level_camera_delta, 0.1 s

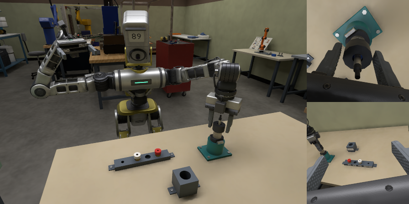R -293 119 720, 60 22 -77, -80 3 -61, 110. L 247 360 561, 0 100 0, 82 0 -58, 54. Base. Camera 484, 0 42 91, 100 0 0

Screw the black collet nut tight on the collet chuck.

L500500500500500500460 B500500500
